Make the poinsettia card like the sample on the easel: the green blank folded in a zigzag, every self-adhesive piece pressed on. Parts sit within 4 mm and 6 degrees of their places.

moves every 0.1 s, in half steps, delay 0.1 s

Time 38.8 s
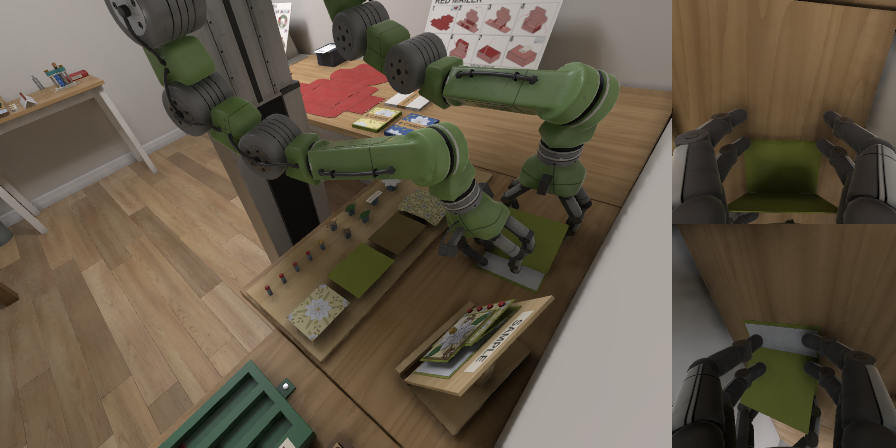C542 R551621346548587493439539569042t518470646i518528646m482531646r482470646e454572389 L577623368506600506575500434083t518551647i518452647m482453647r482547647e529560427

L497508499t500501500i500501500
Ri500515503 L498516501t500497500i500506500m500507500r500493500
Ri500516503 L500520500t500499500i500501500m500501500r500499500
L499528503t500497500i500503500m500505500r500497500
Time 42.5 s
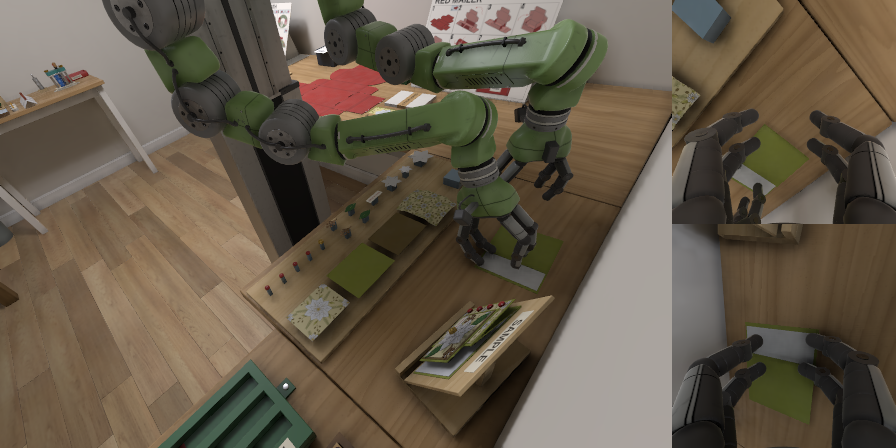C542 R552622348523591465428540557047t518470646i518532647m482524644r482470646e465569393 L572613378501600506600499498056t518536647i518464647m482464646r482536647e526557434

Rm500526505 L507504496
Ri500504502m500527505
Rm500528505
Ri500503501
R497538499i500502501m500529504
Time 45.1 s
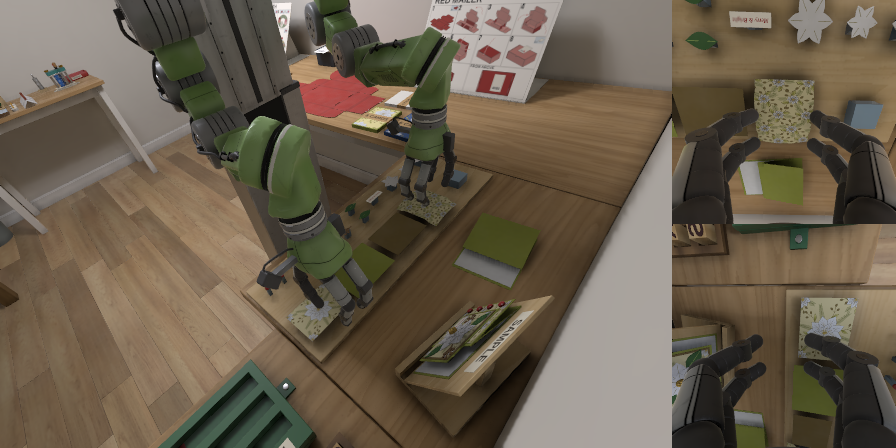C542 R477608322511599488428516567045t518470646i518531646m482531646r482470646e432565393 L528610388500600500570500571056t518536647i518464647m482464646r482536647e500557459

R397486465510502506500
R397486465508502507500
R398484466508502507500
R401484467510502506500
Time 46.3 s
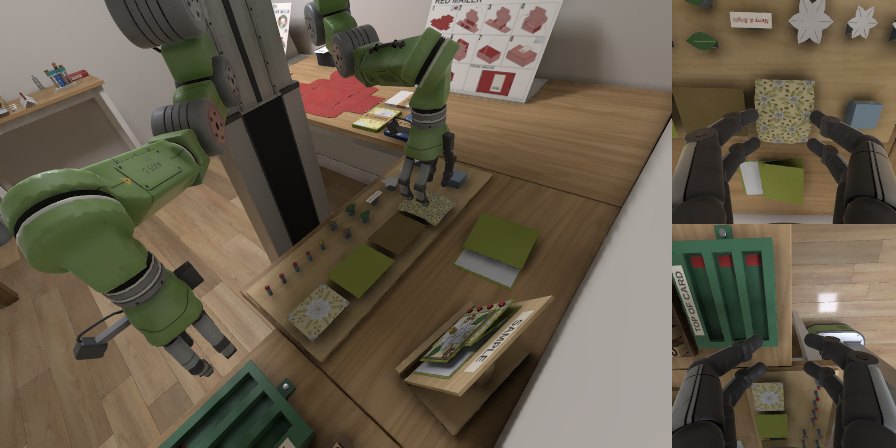C542 R432602306503600503429500570045t518470646i518531646m482531646r482470646e425554380 L527610388500600500570500571056t518536647i518464647m482464646r482536647e500557459

hold
L497498504
R502498504 L496496504
R502498504 L496498504
hold
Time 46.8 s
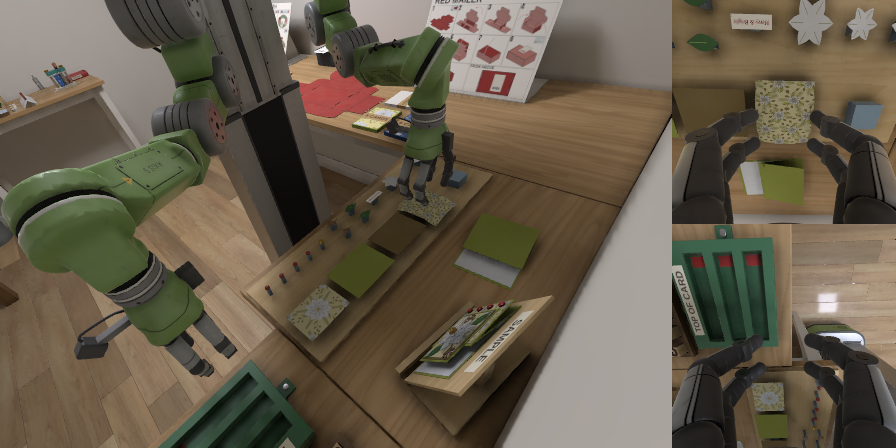C542 R432602306502600503429500571045t518470646i518531646m482531646r482470646e426554380 L527610388500600500570500571056t518536647i518464647m482464646r482536647e500558459

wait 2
Rt500498501i500501501m500501501r500498501
Rt500489503i500511503m500510503r500488503
Rt500474504i500526504m500526504r500473504
Rt500467501i500537500m500537500r500463500
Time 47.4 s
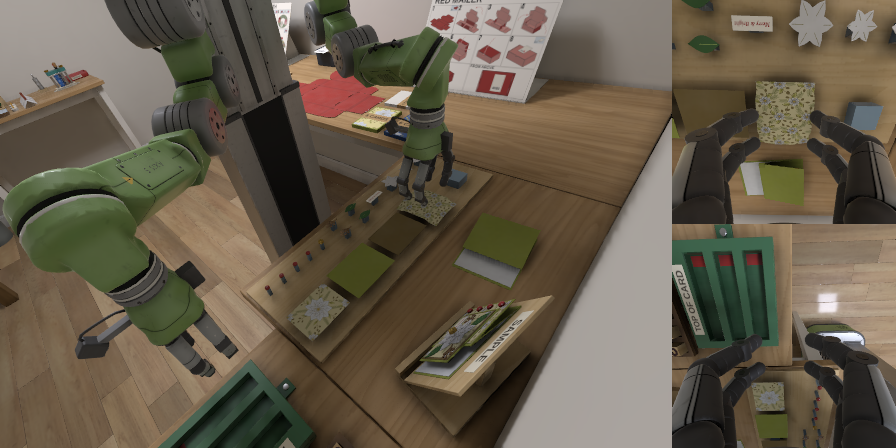C542 R432602306502600503429500571050t518467647i518533647m482533647r482467647e426554380 L527610388500600500570500571056t518536647i518464647m482464646r482536647e500558459

Rt500470498i500533497m500533497r500467497
Rt500481497i500521496m500521496r500479496
Rt500488497
hold
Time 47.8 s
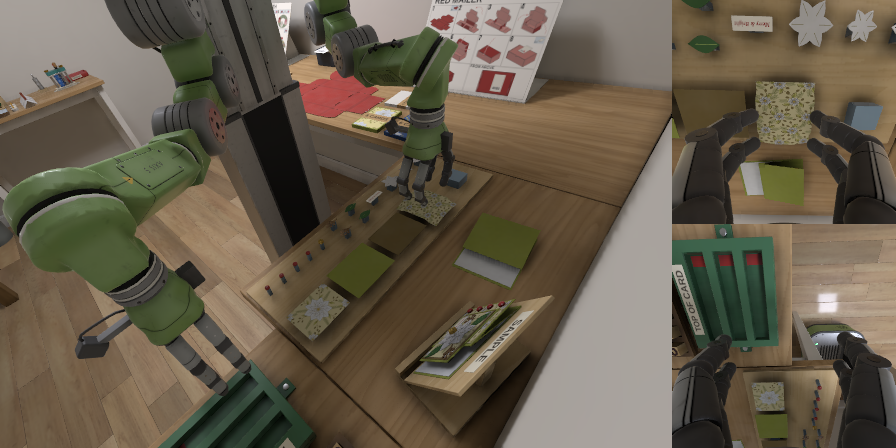C542 R432602306502600503429500571124t518431648i518571648m482571648r482429647e426554380 L527610388500600500570500571056t518536647i518464647m482464646r482536647e500558459

Rt500497499
Rt500507500i500497500m500497500r500503500 L502500504498500501500
Rt500514500i500491500m500491500r500509500e500498500 L507510510492500506500e501524511
Ri500488500m500489500r500512500e500496500 L515520517487500513500e502538521
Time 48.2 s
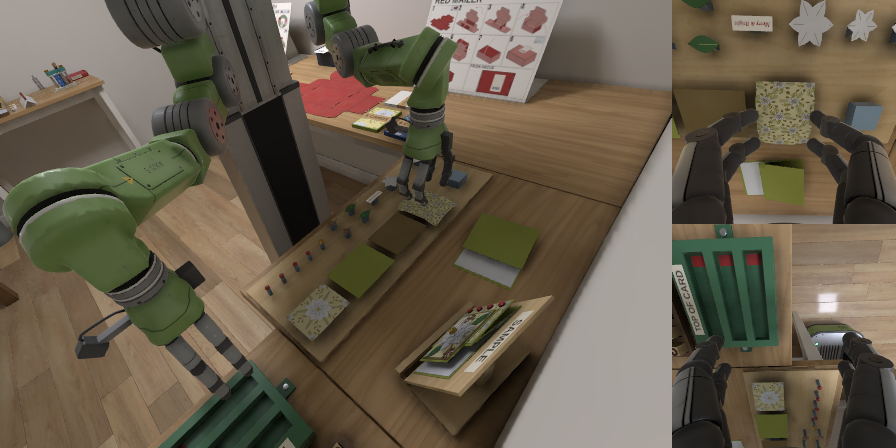C542 R432602306502600503429500571126t518426647i518573647m482573647r482427647e426554380 L527610388499600500570500571056t518536647i518464647m482464646r482536647e500558459

Rt500509500i500489500m500489500r500511500e500496500 L519528520483500515500e501540524
Rt500506500i500490500m500490500r500511500 L517530516485500514500e500534522
Rt500505500i500489500m500489500r500511500e499504498 L508530512491500509500e500528513
Rt500505500i500489500m500489500r500511500 L503524505
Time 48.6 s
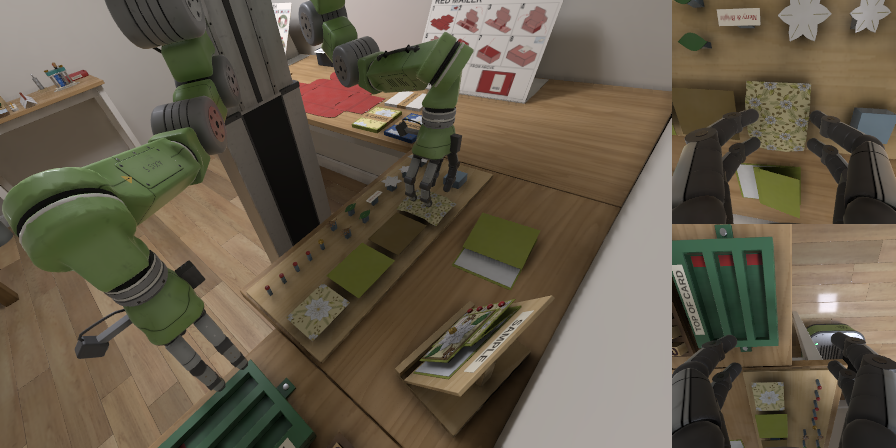C542 R433602306503600503429500571103t518441647i518559647m482560647r482441647e426554380 L530615391489599489569515570056t518536647i518464647m482464646r482536647e500566464

Rt500505500i500489500m500490500r500511500 L497512499
Rt500507500i500489497m500489498r500511497 L495504498
Rt500508500i500489493m500489494r500511493 L494500496
Rt500508500i500488487m500488489r500512487 L494500496
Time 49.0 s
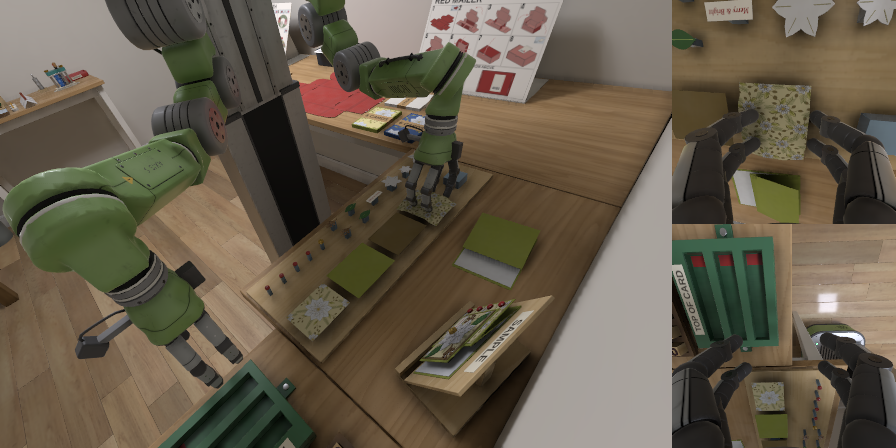C542 R433602306502600503429500571083t518448647i518546647m482547647r482454647e426554380 L530619391488599488569517570056t518536647i518464647m482464646r482536647e500568465

Rt500508496i500488486m500488485r500512486 Lr500499500
Rt500508493i500489490m500489489r500510490
Rt500508490i500490495m500490494r500510495 Lt500498499
Rt500510488i500491499m500490498r500509499 Lr500497500
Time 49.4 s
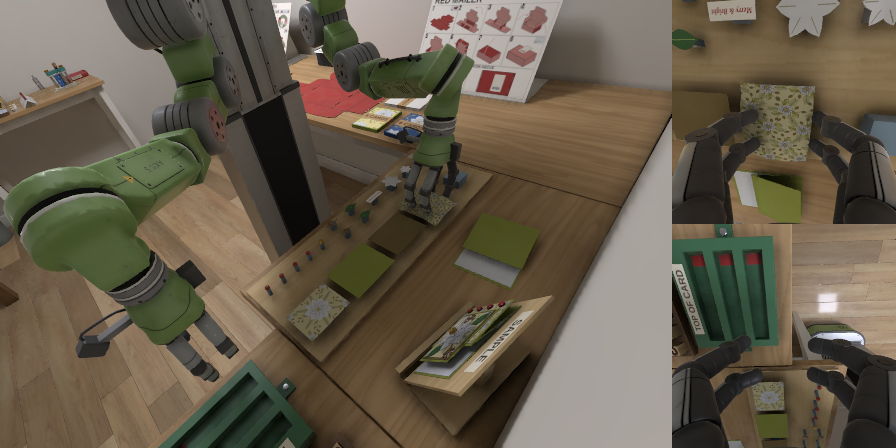C542 R433602306502600502429500570057t518458644i518531632m482531633r482469632e426554380 L529619390488599488569517570058t518538647i518464647m482464646r482538647e500568464

Rt500511490i500494499m500494499r500505499 Lt500497499
Rt500509494i500495500m500494500r500505500 Li500503500m500502500
Rt500507498i500496500m500495500r500504500 Lt500500501i500500499m500500501
Rt500507499m500496500r500504500 L498498501m500500501
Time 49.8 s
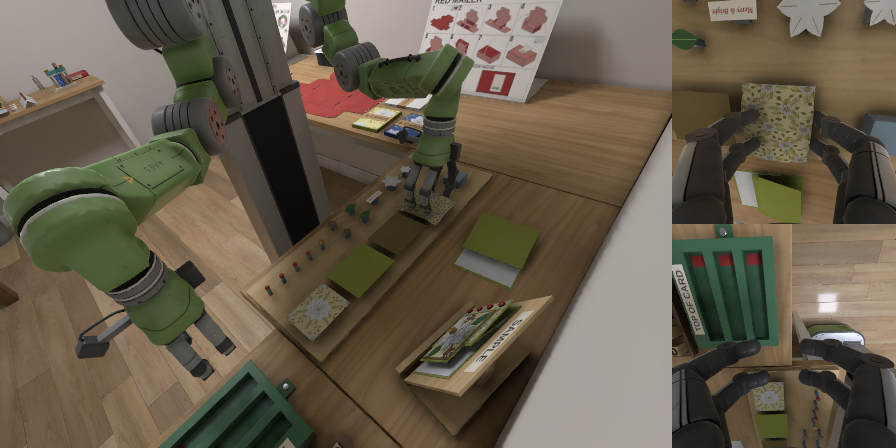C542 R433602306502600503429500571036t518471631i518522631m482523631r482477630e426554380 L529619390488599488569517570055t518535646i518464647m482464646r482537647e500568464

Rt500506500 L497498499i500499500m500499500r500500499
Rt500505500
Rt500504500 Lr500501500
Rt500501499i500497499m500497499r500503499 Lt500500499
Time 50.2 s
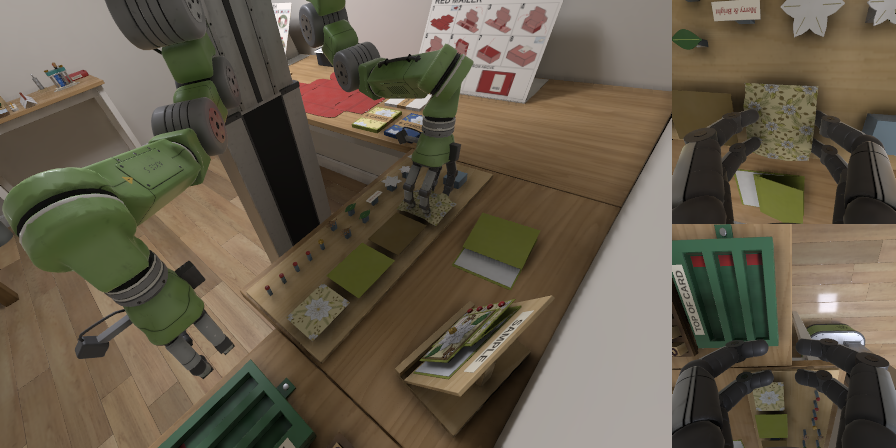C542 R432602306502600503429500571026t518478631i518520631m482519631r482481631e426554380 L529619389488599488569517570056t518536647i518464646m482464647r482535646e500568464

Rt500501500i500499500m500500499r500501500
Rt500501500m500501500
Ri500501500m500501500r500499500 L498500501t500499500
Rm500501501 L497500499
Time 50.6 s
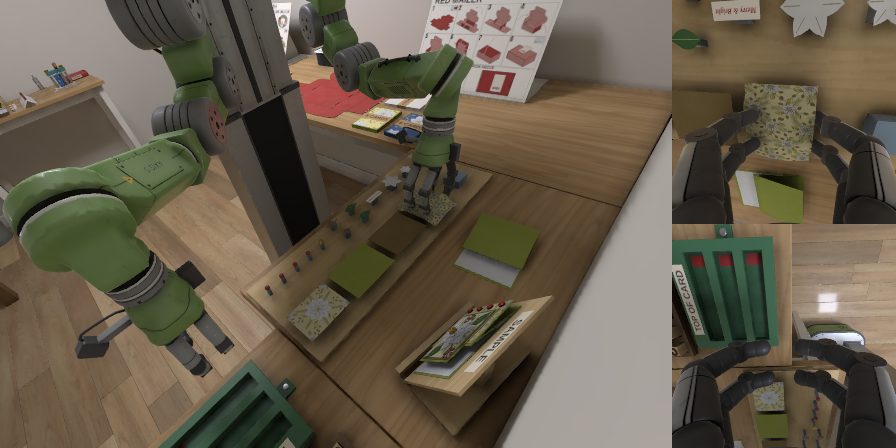C542 R432602306502600503429500571022t518480631i518518630m482518630r482482630e426554380 L529619390488599488569517570056t518536646i518464647m482464647r482536647e500568464

Rr500499500
hold
hold
L504498507
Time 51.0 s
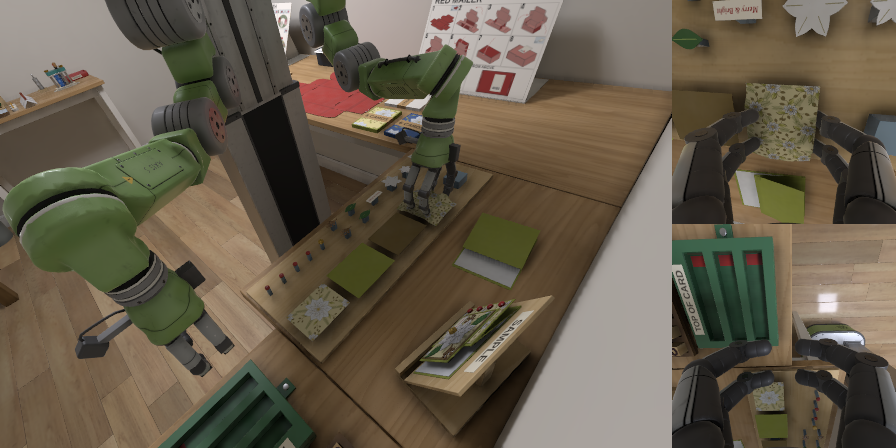C542 R432602306502600503429500571022t518481631i518519630m482519631r482481630e426554380 L528619389488599488569517570056t518536646i518464647m482464647r482536647e500568464

L508498512
L510496511
L507494510
L504496507
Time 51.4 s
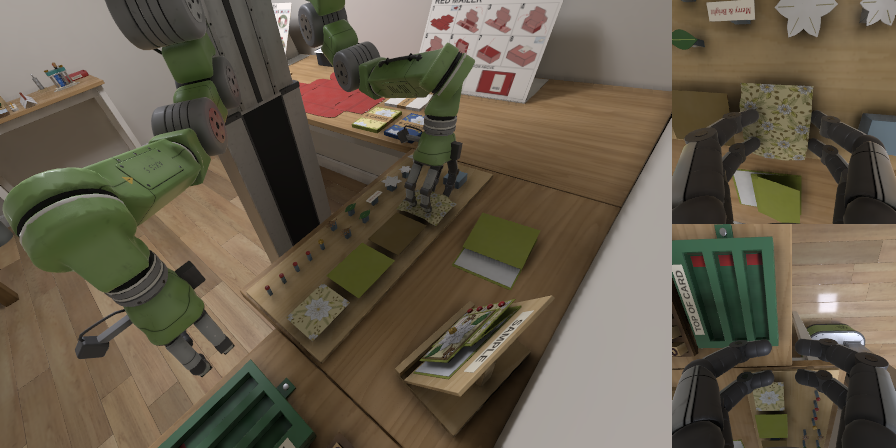C542 R432602306502600503429500571022t518481631i518519630m482519631r482481630e426554380 L530619391488599488569517570055t518536647i518464647m482464647r482536647e500568465

hold
hold
L497500499
L496500497498502501500
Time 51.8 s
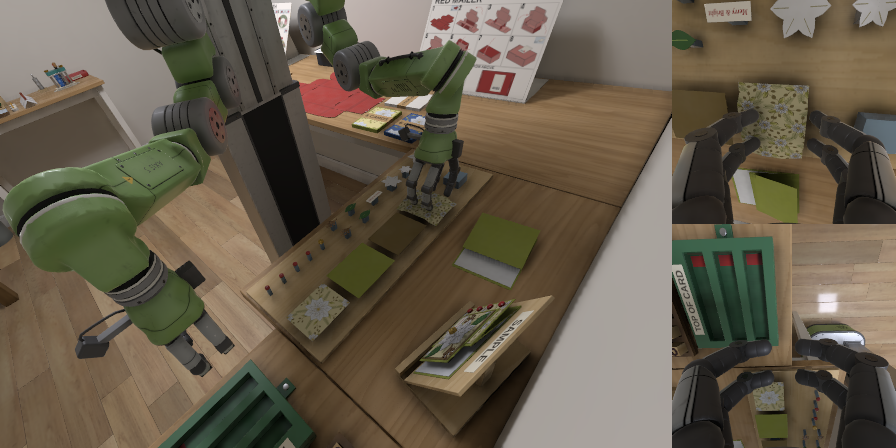C542 R432602306502600503429500571022t518481631i518519630m482519631r482481630e426554380 L530618391488599488569517570055t518536647i518464647m482464647r482536647e500568465

L494500496
L494498496
hold
hold
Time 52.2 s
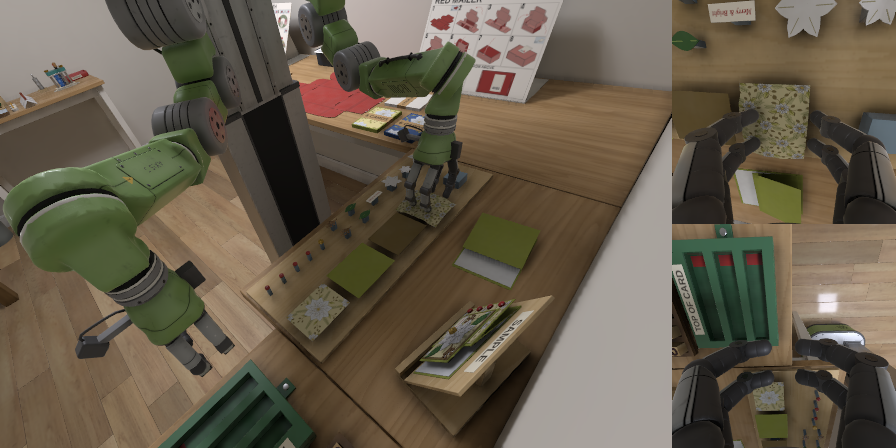C542 R433602306502600503429500571022t518481631i518519630m482519631r482481630e426554380 L529618390487598488570518569056t518536647i518464647m482464647r482537647e500568465

hold
L498490501501500497500
L495482498504500496500
L489490492512500489500
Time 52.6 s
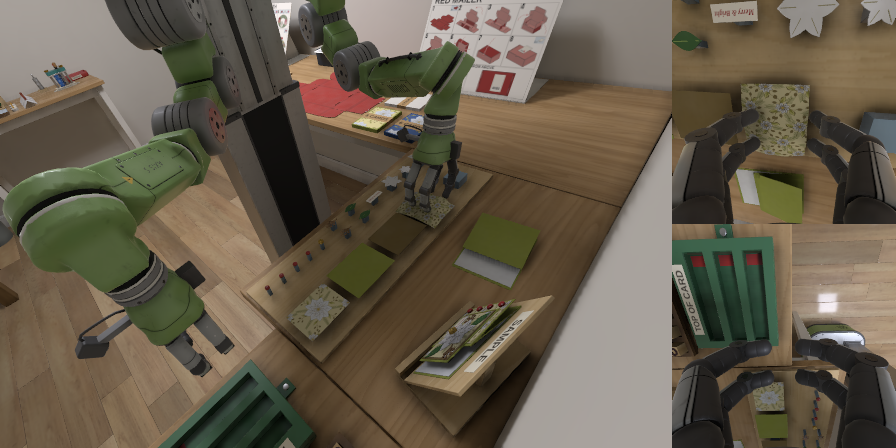C542 R433602306502600503429500571022t518481631i518519630m482519631r482481630e426554380 L529618390488599488570517569055t518536647i518464647m482464647r482537647e500567464

L484504486518500482500
L487512487514500484500
L491514491509500491500
L495510498504500496500
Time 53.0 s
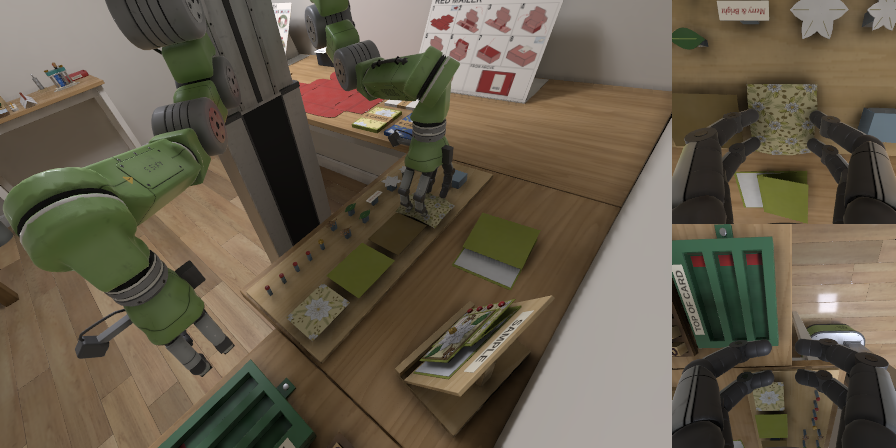C542 R432602306502600503429500571022t518481631i518519630m482519631r482481630e426554380 L527618387498600498571503570055t518536647i518464647m482464647r482537647e500566460

hold
hold
hold
L501506502
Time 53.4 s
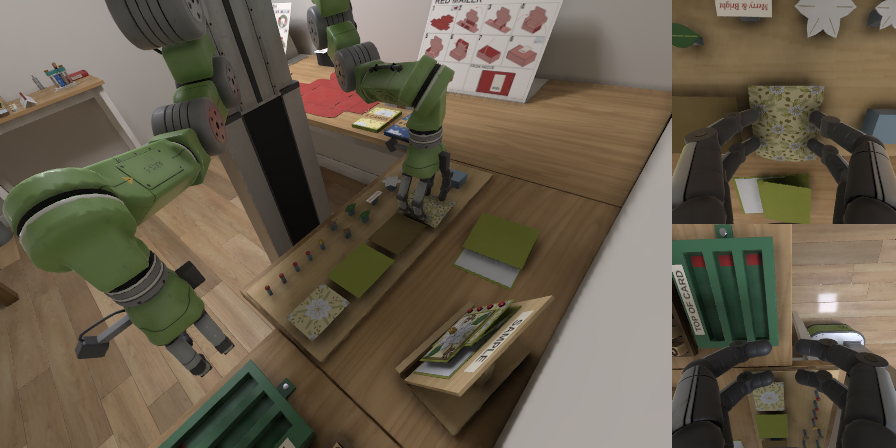C542 R432602306502600502429500571022t518481631i518519630m482519631r482481630e426554380 L526619387500600500571500570055t518536647i518464647m482464647r482537647e500566459

L501512502
L502514504
L502510504
L503506505
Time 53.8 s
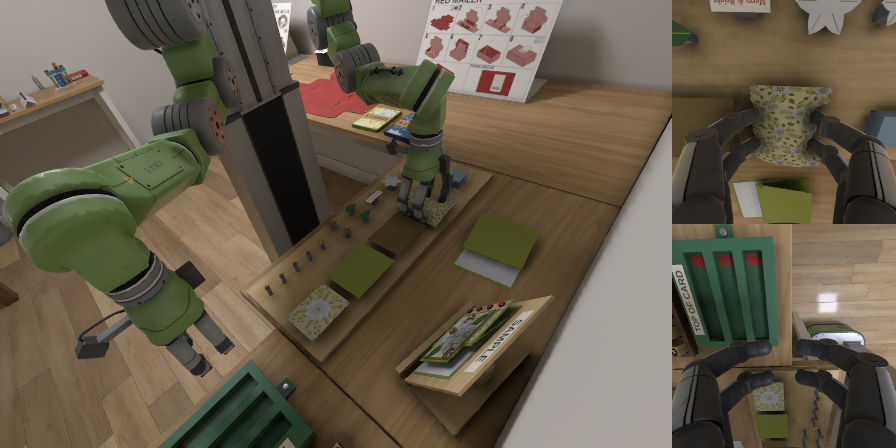C542 R432602306502600503429500571022t518481631i518519630m482519631r482481630e426554380 L526621387500600500571500570055t518536647i518464647m482464647r482537647e500567459

L504504507
L504502507
hold
hold
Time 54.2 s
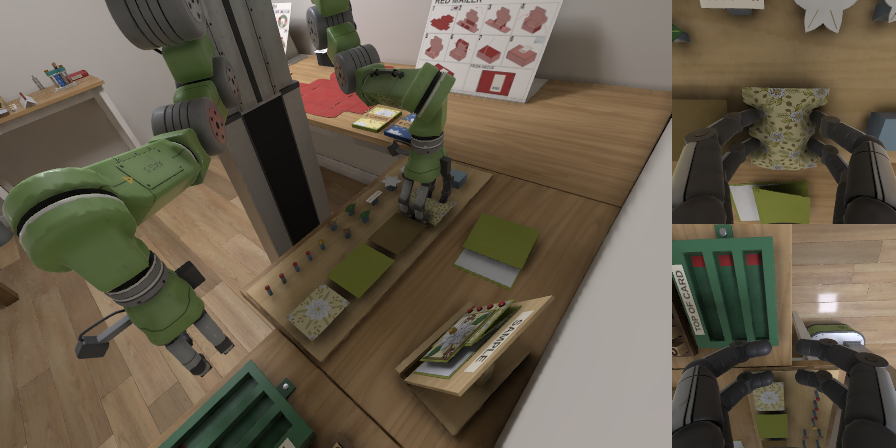C542 R432602306502600503429500571022t518481631i518519630m482519631r482481630e426554380 L527622388500600500571500570055t518536647i518464647m482464647r482537647e500568460

Lt500497500i500503500m500503500r500497500
Lt500495500i500505500m500505500r500495500
Li500505500r500495500
Lt500495500i500505500m500505500r500495500
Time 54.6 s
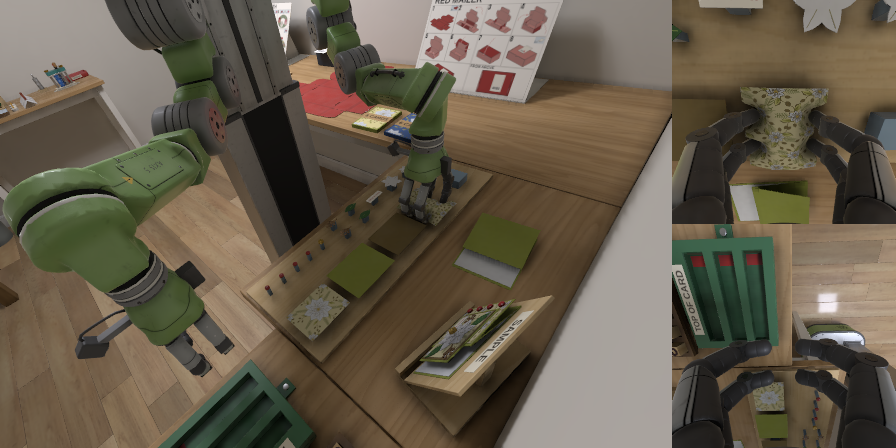C542 R432602306502600503429500571022t518481631i518519630m482519631r482481630e426554380 L527622388500600500571500570051t518533647i518466647m482466647r482535647e500568460

Lt500498499r500497499
Lt500496499i500506499m500506499r500494499
hold
Lt500496500i500505499m500505499r500495499
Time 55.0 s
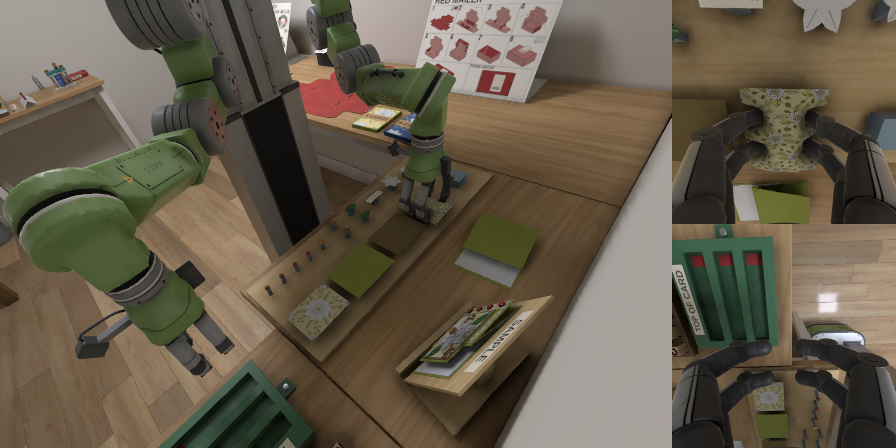C542 R432602306502600503429500571022t518481631i518519630m482519631r482481630e426554380 L527622388500600500571500570043t518529646i518470647m482470647r482530646e500568460

hold
hold
hold
L504498498
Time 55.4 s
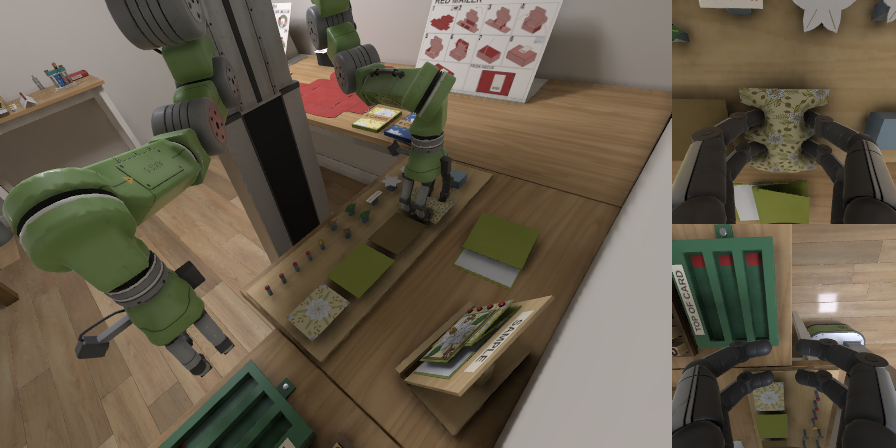C542 R432602306502600503429500571022t518481631i518519630m482519631r482481630e426554380 L527622388500600500571500570040t518528646i518471646m482472646r482528646e500568460

L507494496
L508492494
L508492494t500496499i500505499m500504499r500497500
L505494497r500496500
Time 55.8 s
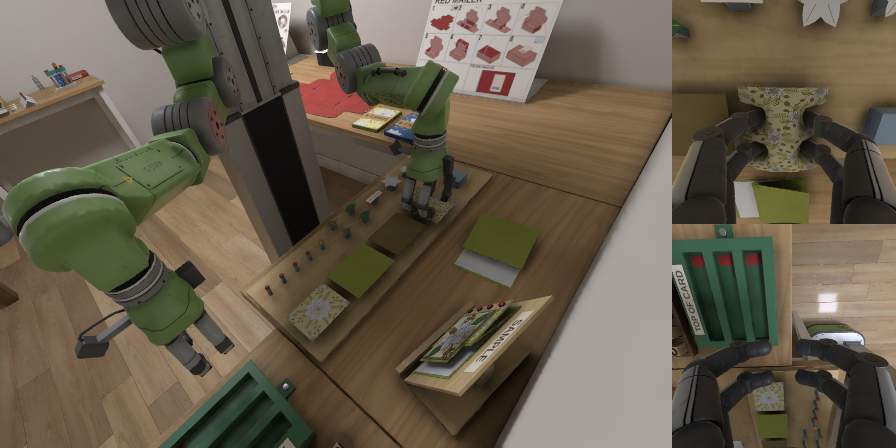C542 R432602306502600502429500571022t518481631i518519630m482519631r482481630e426554380 L528621387500600500571500570038t519527646i518473646m482474646r482526646e501567458

Lm500503500
Lt500498500i500504500m500503500
hold
L501498502t500498500i500505499m500504499r500497499
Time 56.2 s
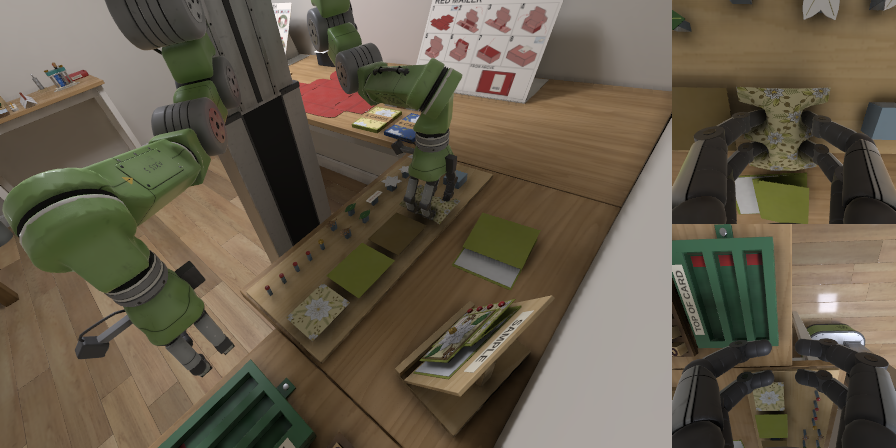C542 R432602306502600503429500571022t518481631i518519630m482519631r482481630e426554380 L529621386500600500571500571034t519525646i518474646m482475646r482525646e501567457

L504496498t500496499i500507498m500506499r500495499
L507494496r500494499
L508494494t500496499
L508492494i500507498m500506498
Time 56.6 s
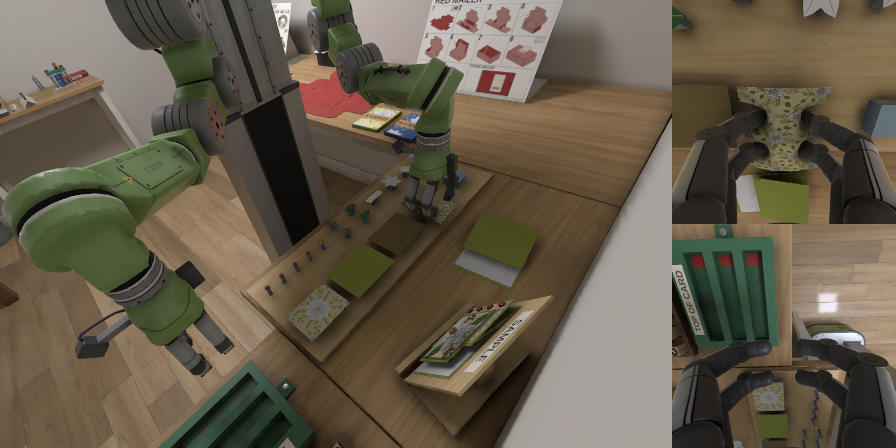C542 R432602306502600503429500571022t518481631i518519630m482519631r482481630e426554380 L530620385500600500571500571032t519524646i518476646m482477646r482524646e501566457

L507490496t500496499r500494498
L505488497t500494499i500509499m500505499r500495499
L504486498t500494499i500509498r500495499
L502484499t500493498i500509498m500504499
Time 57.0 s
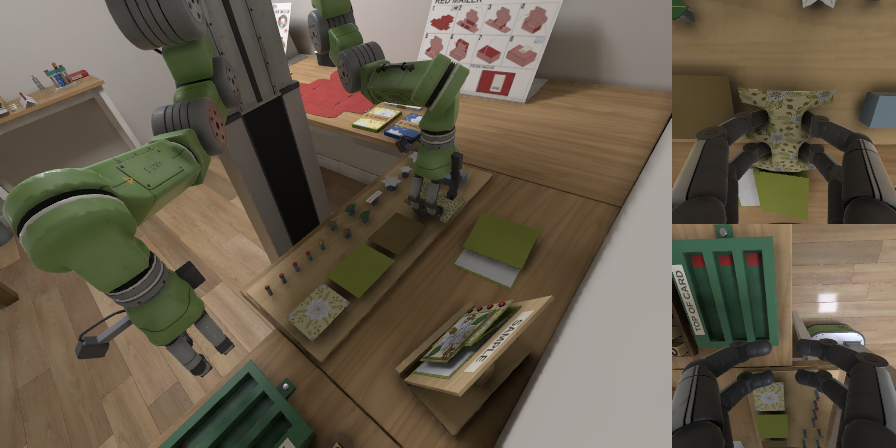C542 R433602306502600503429500571022t518481631i518519630m482519631r482481630e426554380 L531618384500600500571500570030t519523646i518477645m482482644r482518644e502566455

L503482501t500492498i500510497m500504499r500497499
L504482500i500509498r500497500
L513488491500498500500t500496500i500506499m500504500r500496499
L526494480t500497500
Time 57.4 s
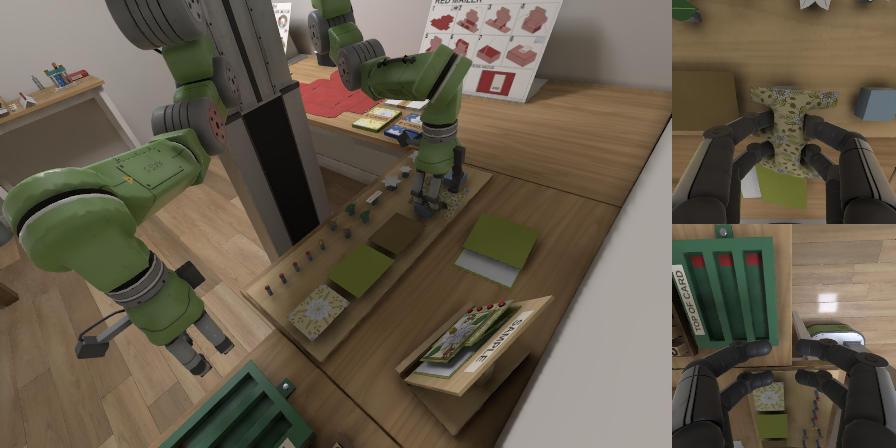C542 R432602306502600503429500571022t518481631i518519630m482519631r482481630e426554380 L532615383500600500571500570013t519515644i518486644m482487643r482514644e503564454

L545496466500498500500t500504502i500495503m500495503r500504503
L561496453t500503501i500496502m500496502r500503502
L570494444498496501500t500499500i500502500m500502500r500498500
L572494443t500494498i500508497m500508497r500492497
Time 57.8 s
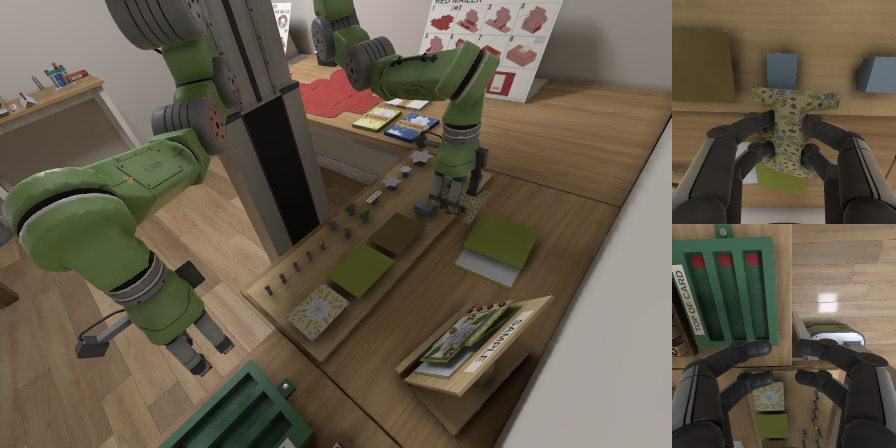C542 R432602306502600502429500571022t518481631i518519630m482519631r482481630e426554380 L541614376500600501570500571015t519516645i518486645m482485645r482514645e508562445

L574494442499496498500t500502501i500498501m500499501r500501501
L573494445t500500501i500501500m500502500r500499500
L573492445496496497500t500498500i500503500m500503500r500497500
L566494449t500496499i500505499r500496499
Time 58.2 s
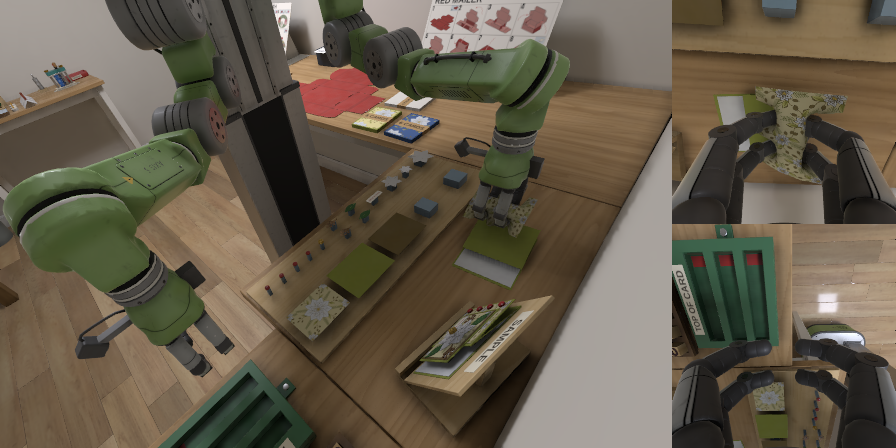C542 R433602306502600502429500571022t518481631i518519630m482519631r482481630e426554380 L557613363499600501568499573012t519515646i518488645m482488645r482512645e520556430

L552494460497498499500i500502500m500501500r500499500
L536496473499498498500t500501501i500498501m500498501r500502501
L519498488i500496501m500496501r500504501
Lt500502501i500496501m500496501r500504501
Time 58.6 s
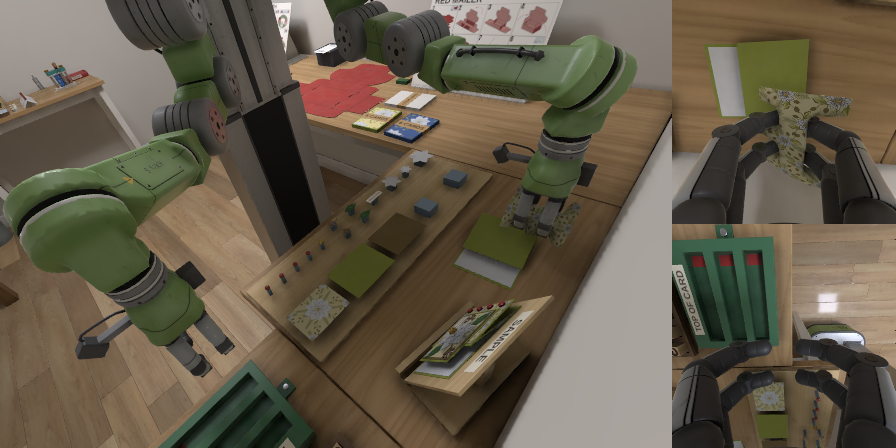C542 R433602306502600502429500571022t518481631i518519630m482519631r482481630e425554380 L568613354499600501566500575005t519512645i518491644m482491645r482509644e528548420

Li500496501r500504501
L497498504t500502501m500497501
L495498503i500498501r500502501
L481498507i500498501
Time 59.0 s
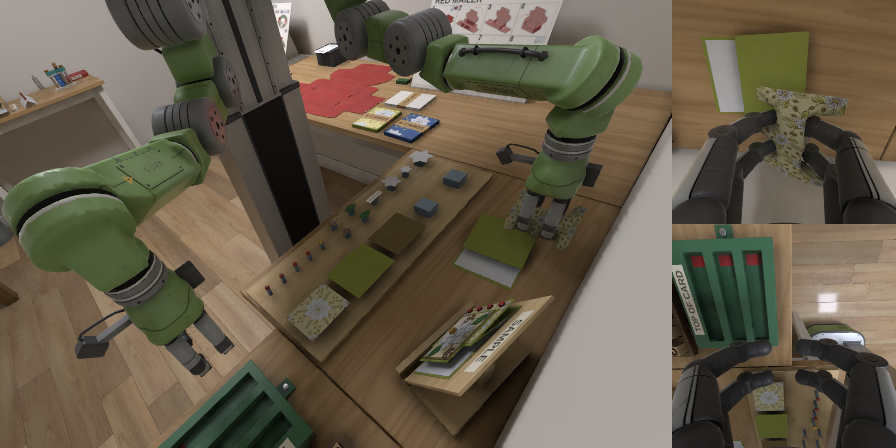C542 R432602306503600502429500571022t518481631i518519630m482519631r482481630e425554380 L569612354500600500566500575011t519514646i518487645m482487646r482513646e528548419

L464498514498498501500t500501500
L453500517498496501500m500499500r500501500
L455498518
L472498512
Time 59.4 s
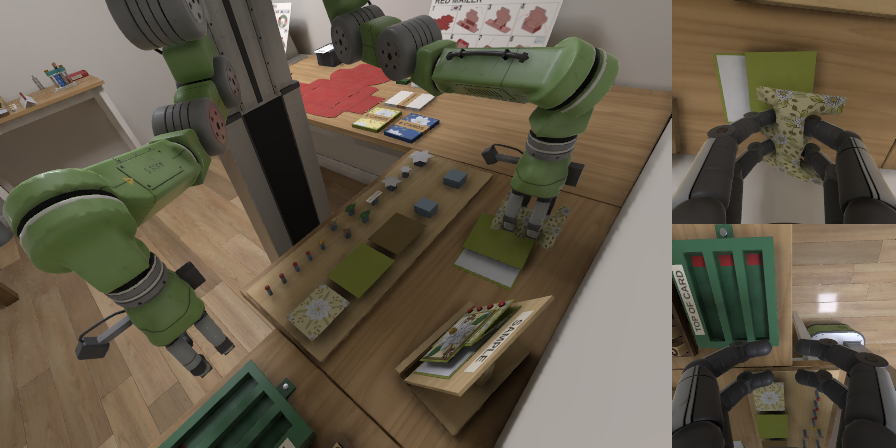C542 R433602306502600503429500570022t518481631i518519630m482519631r482481630e425554380 L562612355500600500565500576014t519515647i518485646m482486646r482514646e524551423

hold
hold
hold
hold
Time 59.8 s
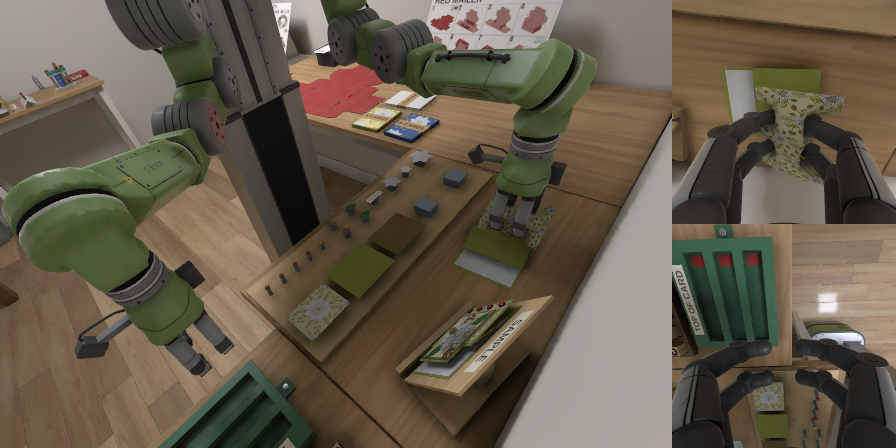C542 R432602306502600503429500571022t518481631i518519630m482519631r482481630e426554380 L559612356500600500565500576014t519516646i518485646m482485646r482515646e522552425

hold
hold
L500498504
hold
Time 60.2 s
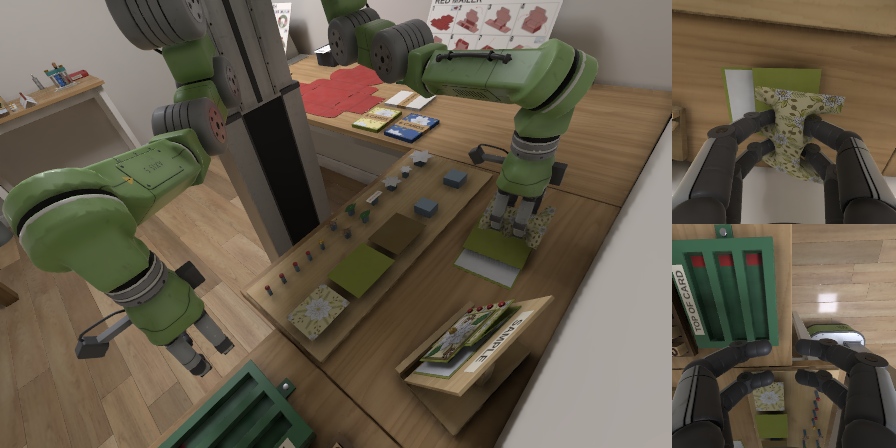C542 R432602306502600503429500571022t518481631i518519630m482519631r482481630e425554380 L559612357500600500565500576014t519516646i518485646m482485646r482515646e522552425

hold
hold
L495506507500498500500
L490516512
Re501498497 L488522515500498500500e492524511
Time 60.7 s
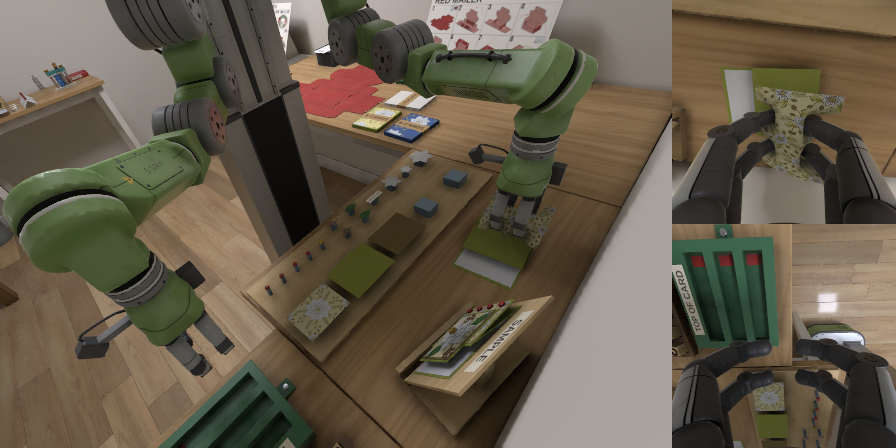C542 R433602306502600503429500571022t518481631i518519630m482519631r482481630e426554380 L559613357500600500565500576014t519516646i518485646m482485646r482515646e522553425

L489524514500498500500
L492522511
L496518506
L499508503t500501500i500498500m500498500r500502500
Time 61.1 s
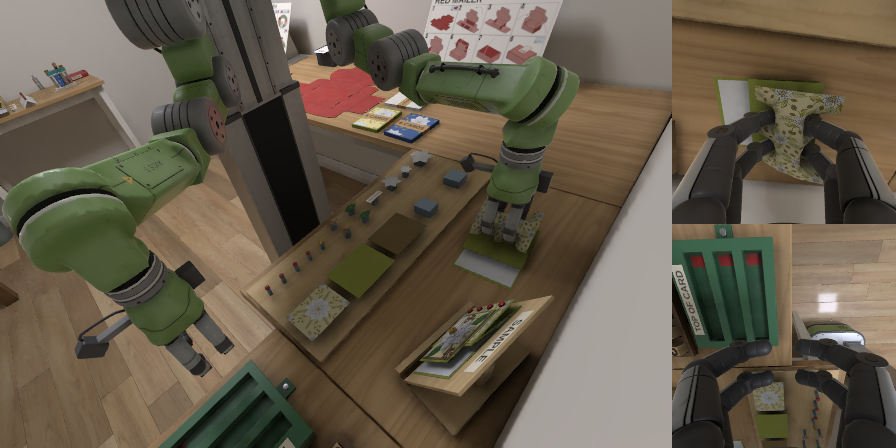C542 R432602306502600503429500571022t518481631i518519630m482519631r482481630e426554380 L556618359500600500564500577014t519516646i518485646m482485646r482515646e520557427

Lt500504500i500496500m500496500r500504500
Lt500505500i500494500m500494500r500505500
Lr500505500
hold
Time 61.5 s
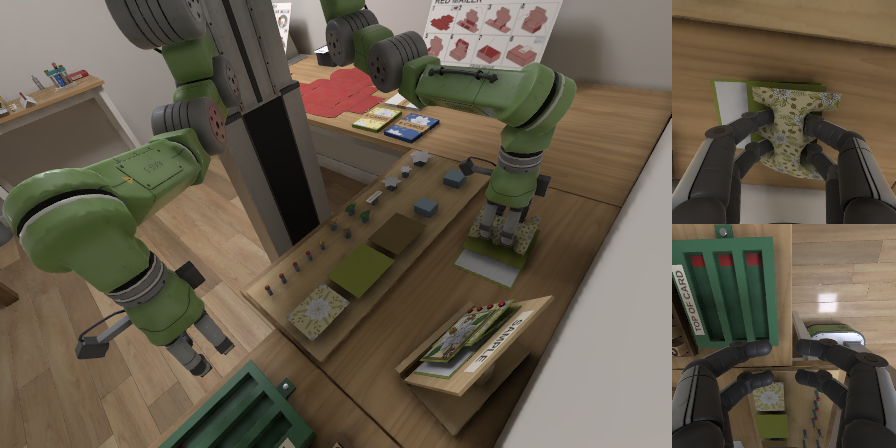C542 R432602306502600503429500571022t518481631i518519630m482519631r482481630e425554380 L556619359500600500564500577021t519519647i518482646m482482646r482518646e520558428

hold
hold
hold
L501506502
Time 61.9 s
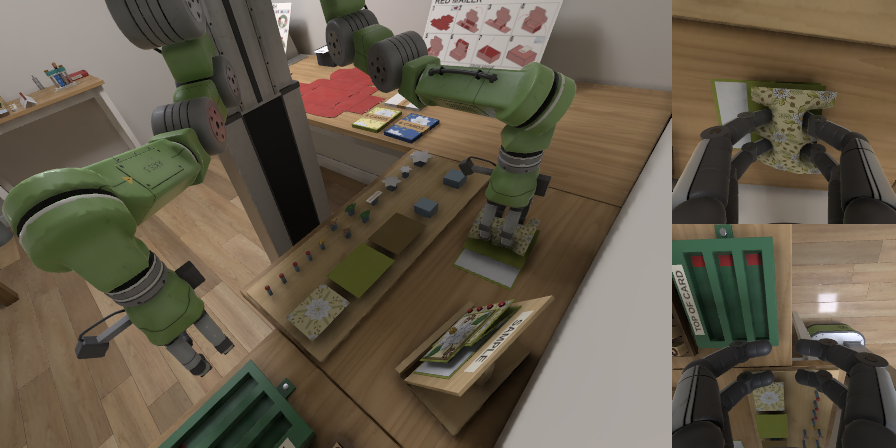C542 R432602306502600503429500571022t518481631i518519630m482519631r482481630e426554380 L556619359500600500564500577025t519521646i518479646m482479646r482521646e520558428

L501512502
L499516503
L499516503
L501514502
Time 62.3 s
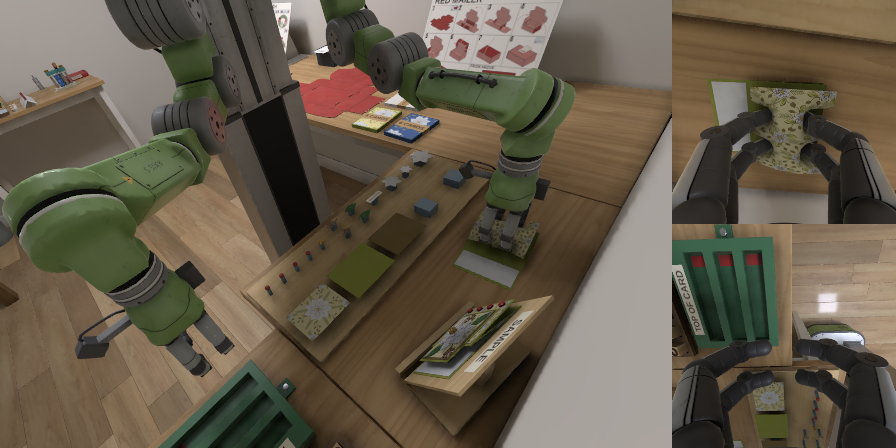C542 R432602306502600503429500571022t518481631i518519630m482519631r482481630e426554380 L556622359500600500564500577025t519521646i518479646m482479646r482521646e520558427

L501512502t500503500i500497500m500497500r500503500
L500508504t500509500i500491500m500491500r500508500
Lt500514500i500486500m500486500r500514500
Lt500517500i500480500m500482500r500518500
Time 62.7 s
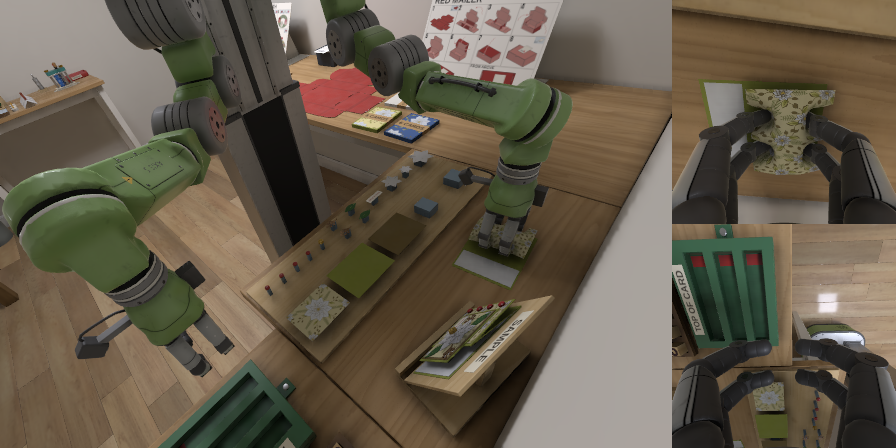C542 R432602306502600503429500571022t518481631i518519630m482519631r482481630e426554380 L556625359500600500564500577031t519524647i518477646m482476646r482524646e520559427

Lt500513500i500481499
Li500484499
Li500493500r500506500
Li500501500
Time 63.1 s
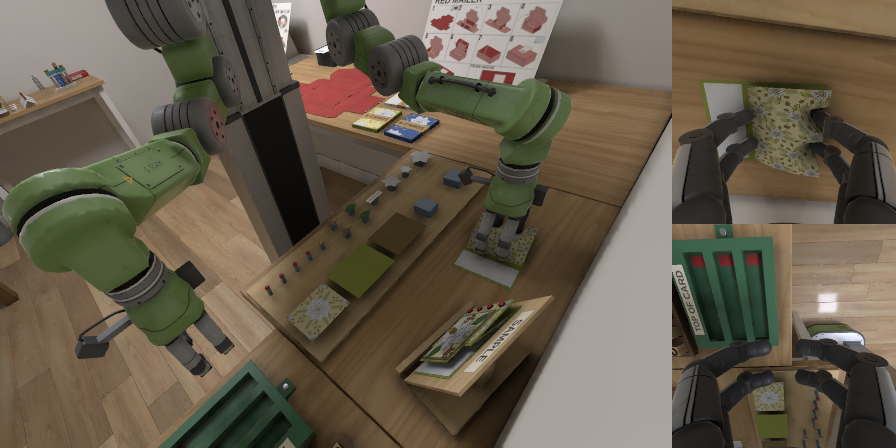C542 R432602306502600503429500571022t518481631i518519630m482519631r482481630e426554380 L556625359500600500564500577068t519541647i518457646m482460646r482540646e520559427

Li500504501
Li500504501r500502501
hold
Li500502500
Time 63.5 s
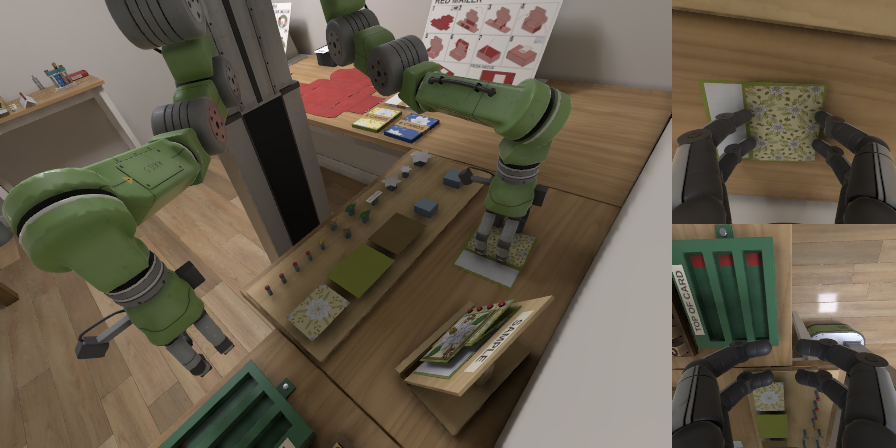C542 R432602306502600503429500571022t518481631i518519630m482519631r482481630e426554380 L556625359500600500564500577068t519541647i518457646m482459646r482543646e520559427

Li500502500
L499498503r500500501
L499490503r500499500
L499480503
L501474502
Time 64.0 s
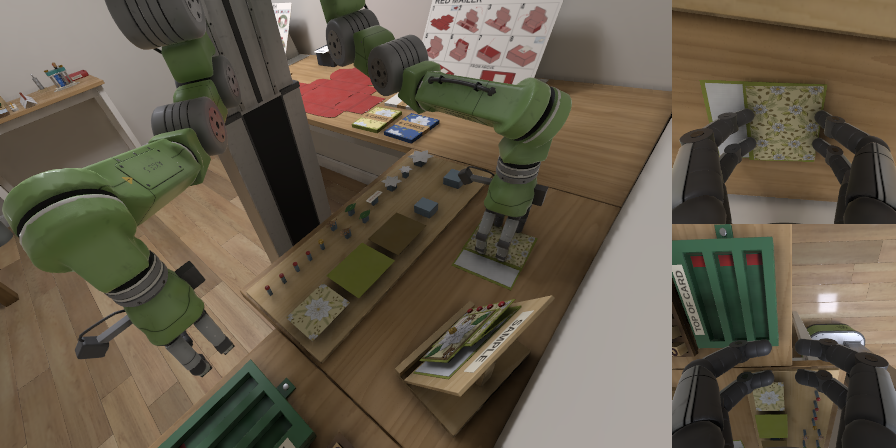C542 R432602306502600503429500571022t518481631i518519630m482519631r482481630e426554380 L556624359500600500564500577066t519541647i518459647m482459646r482543647e520559427

L501476502t500497500i500503500m500503500r500498499
L501484502t500495500i500505500m500505501r500495500
Lm500505500r500495500
Lt500495500i500505500m500505500r500495500
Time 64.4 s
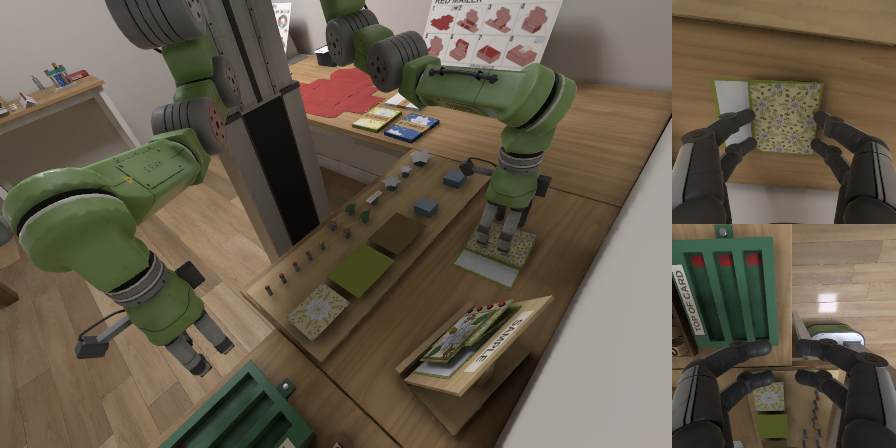C542 R432602306502600503429500571022t518481631i518519630m482519631r482481630e426554380 L556619359500600500564500577062t519539647i518461647m482461646r482540647e520557427

L498498501t500496500i500504500m500505500r500495500
Li500504500m500504500
L500502500499502498500t500494499i500510499m500509499r500490499
L501512502t500499500i500502500m500502500r500498500
